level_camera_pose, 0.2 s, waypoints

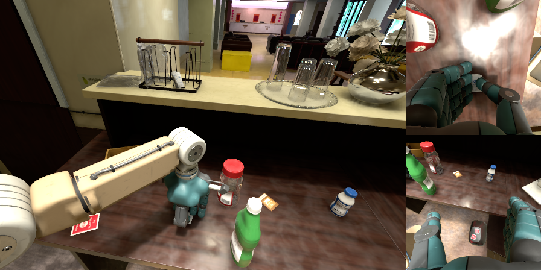R 373 367 19, 2 66 75, 100 -6 3, 156, tips 0 -96 181, 43 93 184, 14 93 184, -14 93 184, -43 93 184. L -31 529 340, 0 100 -1, -25 -1 -97, 7, tips 0 19 180, 43 -13 183, 14 -13 183, -14 -13 183, -43 -13 183. Camera 1317, 2 56 83, 100 -3 0
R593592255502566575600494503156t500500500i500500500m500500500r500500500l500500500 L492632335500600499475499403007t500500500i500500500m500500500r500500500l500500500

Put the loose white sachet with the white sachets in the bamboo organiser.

L492630335500600499475499403001t500496499i500501499m500501499r500501499l500501499
